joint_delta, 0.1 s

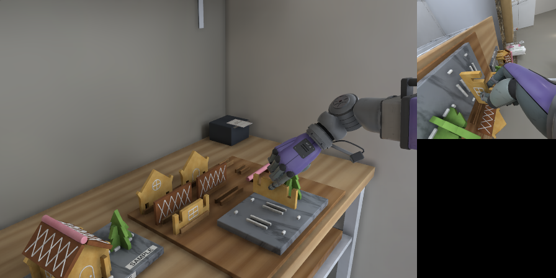R joints 20 81 26 50 -66 -132, 634 -65 100, 58 -5 -81, 9 100 0, 0, tips 15 43 122, 16 62 122, 7 33 71, -8 28 64, -17 31 56. Torso joints 695. Base. Camera 297 599 506, 59 -72 -37, -78 -63 -2

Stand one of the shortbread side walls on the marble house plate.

R506496509502466471500t501509497i501492498m500500500r500500499l501500501
